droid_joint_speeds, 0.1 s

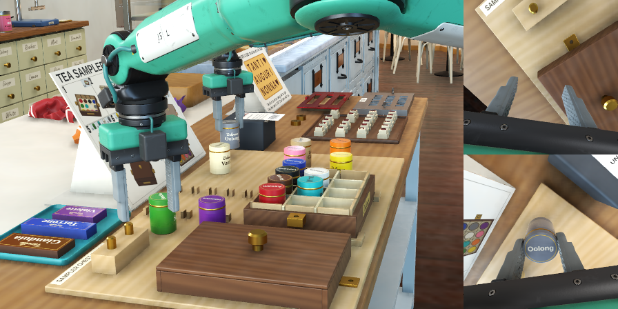R joints 91 36 -103 59 -83 80 -113, 756 -348 87, 0 0 -100, -70 -71 0, 43. L joints 111 49 -123 90 105 -73 -10, 641 349 129, 0 -1 -100, -70 -71 1, 63. Torso joints 556. Base. Camera 231 1196 451, 31 -92 -26, -95 -31 -3

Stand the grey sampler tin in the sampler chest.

[0.44, 0.10, -0.22, 0.41, 0.23, 0.15, 0.26, 0.68, 0.02, 0.00, 0.01, 0.00, 0.01, -0.02, 0.00, 0.43, -0.013, 0.000, 0.000, 0.00]
